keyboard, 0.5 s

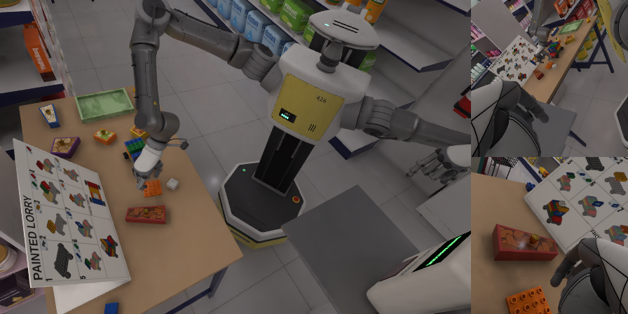R -177 817 501, 0 100 0, -52 0 -85, 24, tips 15 23 122, 17 80 124, 7 47 80, -11 44 71. L 622 489 396, 1 100 0, 100 -1 -9, 55, tips 11 -2 134, 16 -100 136, 7 -47 80, -11 -44 71. Base. Camera 867, 13 77 62, 99 -16 0

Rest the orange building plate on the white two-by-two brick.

R> a1 f19 x1 thumb 0 -1 -1 index 0 -5 -2 middle -1 0 0 ring 0 0 2 L> x1
